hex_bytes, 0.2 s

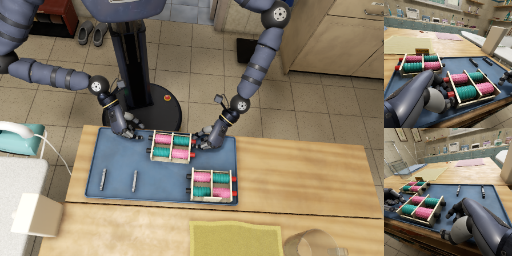R -110 899 416, 71 71 -3, -4 0 -100, 16, tips 15 25 124, 16 69 126, 6 43 74, -10 40 66, -21 39 59. L 98 903 384, -70 71 3, 4 0 100, 3, tips 16 -33 124, 16 -60 125, 7 -44 68, -10 -41 60, -21 -40 54. Camera 937, 9 89 44, 100 -10 0

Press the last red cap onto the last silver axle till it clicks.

800800800800800800D4A800800800800800800800800800800800800800800800800800800800800800FFF8008008008008008008017FF7E38027F77E77F78017E3
